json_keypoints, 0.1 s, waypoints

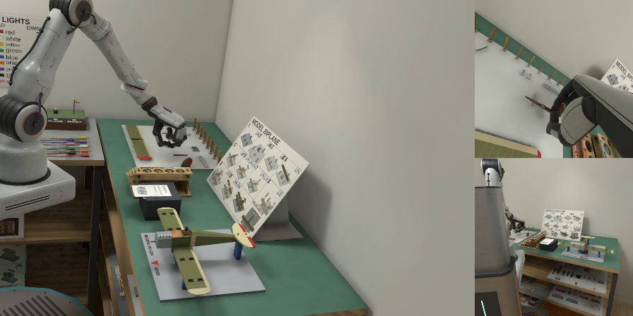R 666 -9 57, 5 -10 -99, 77 -63 10, 0, tips 25 57 152, 27 76 157, 9 64 89, -14 61 79, -31 60 72. Base. Camera -599 -1291 793, 74 56 -38, 64 -75 16
{"arm": {"points": [661.1, 2.2, 176.1, 658.8, -3.0, 55.8, 674.2, -15.6, 57.7], "thumb": [24.8, 57.4, 151.8], "index": [26.6, 76.5, 157.5], "middle": [9.2, 63.6, 88.8], "ring": [-14.0, 61.5, 79.4], "little": [-31.0, 59.5, 72.3]}, "base": [0.0, 0.0, 0.000]}

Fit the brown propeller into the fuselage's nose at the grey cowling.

{"arm": {"points": [659.5, 0.4, 247.2, 657.4, -4.5, 126.9, 672.8, -17.1, 128.9], "thumb": [25.6, 65.3, 150.5], "index": [30.6, 58.5, 143.5], "middle": [9.2, 63.6, 88.7], "ring": [-14.2, 61.7, 78.9], "little": [-30.3, 59.6, 72.4]}, "base": [0.3, 0.1, 0.001]}
